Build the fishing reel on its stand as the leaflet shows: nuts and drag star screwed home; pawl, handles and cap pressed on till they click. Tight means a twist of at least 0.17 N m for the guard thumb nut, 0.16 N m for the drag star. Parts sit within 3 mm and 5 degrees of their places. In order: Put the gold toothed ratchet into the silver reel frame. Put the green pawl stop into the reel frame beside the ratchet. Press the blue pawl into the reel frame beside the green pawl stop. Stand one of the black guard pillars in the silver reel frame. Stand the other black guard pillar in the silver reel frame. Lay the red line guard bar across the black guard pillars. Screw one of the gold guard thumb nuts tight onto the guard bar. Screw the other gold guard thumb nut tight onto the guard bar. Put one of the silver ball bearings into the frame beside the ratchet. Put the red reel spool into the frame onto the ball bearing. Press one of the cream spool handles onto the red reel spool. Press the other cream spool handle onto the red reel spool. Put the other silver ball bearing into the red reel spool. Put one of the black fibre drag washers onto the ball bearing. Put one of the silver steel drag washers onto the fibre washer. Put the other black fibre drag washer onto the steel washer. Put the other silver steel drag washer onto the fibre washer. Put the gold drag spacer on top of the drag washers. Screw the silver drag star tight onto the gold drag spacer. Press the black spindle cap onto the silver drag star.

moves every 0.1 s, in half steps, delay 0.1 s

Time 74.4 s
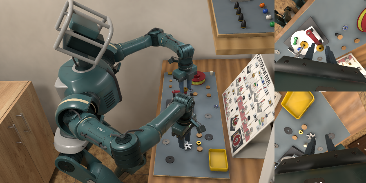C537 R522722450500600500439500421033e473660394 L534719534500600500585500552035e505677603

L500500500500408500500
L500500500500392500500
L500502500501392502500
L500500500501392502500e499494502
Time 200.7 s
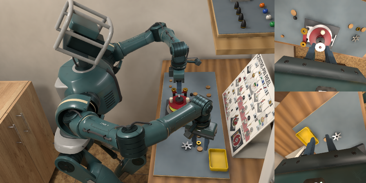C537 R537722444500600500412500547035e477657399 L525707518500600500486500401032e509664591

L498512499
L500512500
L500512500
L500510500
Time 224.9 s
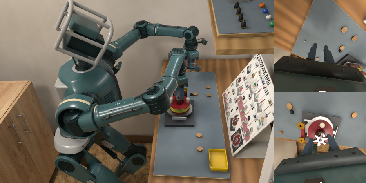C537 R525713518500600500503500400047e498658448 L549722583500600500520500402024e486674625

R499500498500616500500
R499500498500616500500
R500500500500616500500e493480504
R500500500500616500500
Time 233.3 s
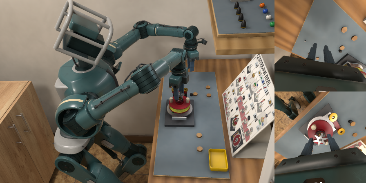C537 R525714518499600499569501572047e489638456 L549722583500600500520500402024e486674625

R503502497499616498500
R503502497499608498500
R503502497499574498500
R503502497499536498514
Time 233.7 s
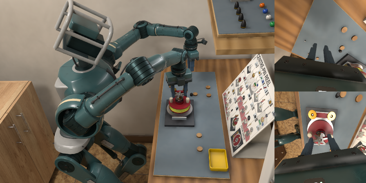C537 R525714518499600500600501507047e486634459 L549722583500600500520500402024e486674625

R501502498499514498511
hold
R500498500500502500500
hold
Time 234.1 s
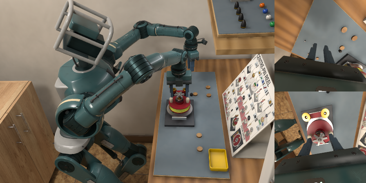C537 R525714518500600500600500491058e485633460 L549722583499600500520500402024e486674625

hold
hold
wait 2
R500500500500452500500
R500500500500402500500
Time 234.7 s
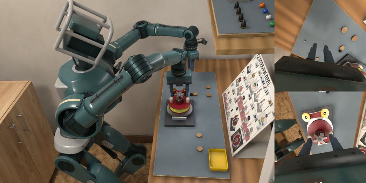C537 R525714518500600500600500505058e486634459 L549722583500600500520500402024e486674625

R500502500500386500500
R500502500499386498500
R500500500499386498500
R500500500500384500500
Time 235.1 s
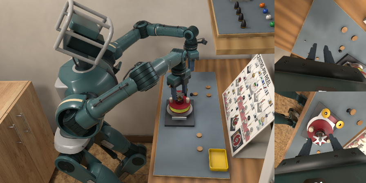C537 R525714518500600500569500573058e489638455 L549722583500600500520500402024e486674625

R500500500500386500500
R500500500500386500500e510520491
R500500500498386501500
R501500502500386500500
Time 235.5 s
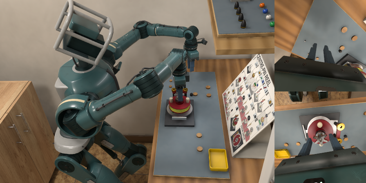C537 R525714518500600499477501597058e493645452 L549722583500600500520500402024e486674625

R500500500500384500500
R499500498500384500500
R500500500500384500500
R500502500500386500500
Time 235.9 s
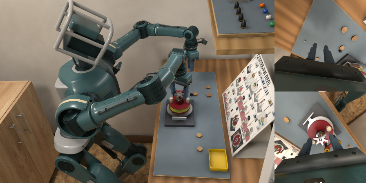C537 R525714518500600500410500544058e495650450 L549722583500600500520500402024e486674625

R500500500500386500500e505516496
R500500500500384500500
R500500500500386500500
R500500500500386500500
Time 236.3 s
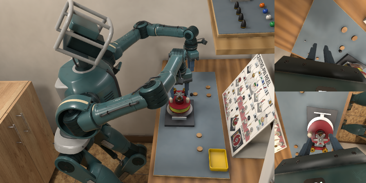C537 R525714518500600499405499470058e496653449 L549722583500600500520500402024e486674625

R500500500500384500500
R500500500500384500500
R500502500500386500500e504510499
R500500500500386500500
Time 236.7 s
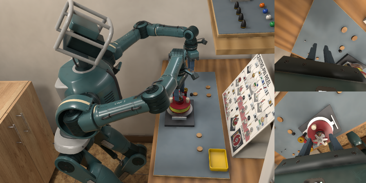C537 R525714518500600500472500404058e498658448 L549722583500600500520500402024e486674625

R500500500500384500500
R500502500500394500482
R500500500500432500500
R500500500500474500500
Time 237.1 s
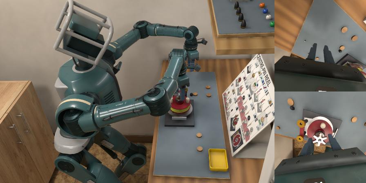C537 R525714518500600500544500410048e499661448 L549722583499600500520500402024e486674625

hold
hold
R501500498498548501500
R501500498498596501490
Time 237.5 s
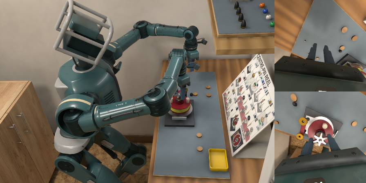C537 R525714518499600500542500409047e499661448 L549722583499600500520500402024e486674625

R501500498500614500500
R501500498499616498500e494478502
R501500498498618501500
R501500498500618500500
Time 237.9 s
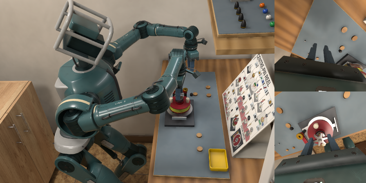C537 R525714518500600500450500413047e498657448 L549722583500600500520500402024e486674625

R501500498500616500500
R502500499498616501500
R502500499498618501500
R502500499500616500500e492474507
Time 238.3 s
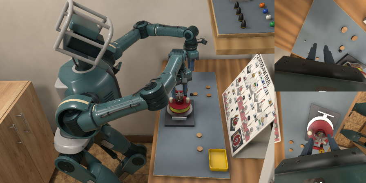C537 R525714518500600500404500472047e497655449 L549722583500600500520500402024e486674625

R502500499500616500500
R502500499500618500500
R502500499500618500500
R502500499500616500500
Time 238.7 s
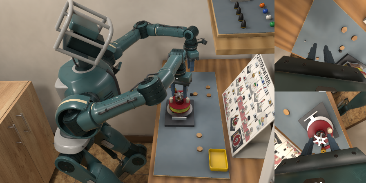C537 R525714518500600499423500564047e495649450 L549722583500600500520500402024e486674625

R502500499500616500500
R502500499500616500500
R502500499502616499500e486470510
R502500499502616499500
